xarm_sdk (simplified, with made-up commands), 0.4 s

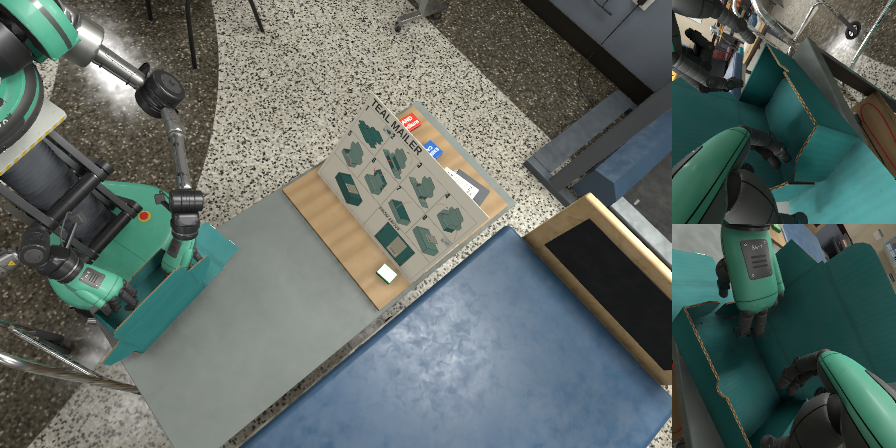R 472 -151 107, 8 -25 -97, 95 33 -1, 52, tips 15 11 124, 24 79 126, 6 79 126, -10 40 66, -22 39 60. L 548 -3 33, 39 -3 -92, 5 100 -1, 57, tips 15 -10 124, 24 -81 125, 7 -83 125, -10 -41 64, -22 -39 58. Base. Camera 910 -120 1141, -11 37 -92, 84 53 12
right.set_servo_cartesian([472.2, -150.6, 106.8, -179.7, 15.1, 109.1])
right.set_gripper_position(464)
right.move_thumb(15.3, 11.3, 124.3)
right.move_index(23.9, 78.6, 125.7)
right.move_middle(6.1, 78.9, 125.6)
right.move_ring(-9.8, 40.4, 65.8)
right.move_little(-21.6, 39.2, 59.7)
left.set_servo_cartesian([548.4, -3.1, 33.4, -179.5, 22.8, 177.3])
left.set_gripper_position(502)
left.move_thumb(14.8, -10.3, 124.1)
left.move_index(24.5, -81.4, 125.5)
left.move_middle(6.8, -82.6, 125.1)
left.move_ring(-10.1, -41.0, 64.0)
left.move_little(-21.6, -39.3, 57.9)
base.move(0.0, 0.0, 0.0)

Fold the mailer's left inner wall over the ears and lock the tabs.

right.set_servo_cartesian([491.8, -135.7, 101.9, -181.7, 15.8, 148.9])
right.set_gripper_position(438)
right.move_thumb(15.3, 14.5, 124.3)
right.move_index(23.8, 78.7, 125.1)
right.move_middle(6.1, 79.1, 125.0)
right.move_ring(-9.8, 40.5, 66.3)
right.move_little(-21.3, 39.6, 59.8)
left.set_servo_cartesian([549.3, -2.2, 97.7, -179.2, 22.3, 177.6])
left.set_gripper_position(523)
left.move_thumb(14.4, -9.9, 124.1)
left.move_index(24.4, -83.0, 125.4)
left.move_middle(6.8, -83.5, 125.1)
left.move_ring(-10.1, -40.7, 64.9)
left.move_little(-21.4, -39.2, 59.3)
